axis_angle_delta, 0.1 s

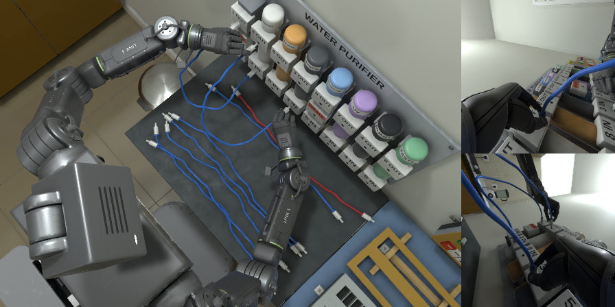R 576 33 148, 71 52 -47, 2 66 75, 4, tips 13 27 104, 13 49 105, 6 38 53, -9 36 47, -18 35 43. L 569 194 308, 70 -51 -50, -3 68 -74, 2, tips 12 -30 105, 14 -52 106, 5 -38 52, -9 -36 47, -18 -35 43. Base. Camera 183 -177 1286, 17 19 -97, 74 -67 0

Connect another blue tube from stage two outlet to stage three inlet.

right position: 0.0 0.0 0.0; rotation: -0.03 0.79 -0.62 0.1; gripper: 0.0; thumb: 0.2 1.1 -0.3; index: 0.2 -1.0 -0.4; middle: 0.0 0.0 0.0; ring: 0.0 0.0 0.0; little: 0.0 0.0 0.0
left position: 0.2 0.1 0.0; gripper: 0.0; thumb: 0.2 -1.5 -0.5; index: 0.2 1.6 -0.5; middle: 0.0 0.0 0.0; ring: 0.0 0.1 0.0; little: 0.0 0.0 0.0
base: 0.0 0.0 0.0
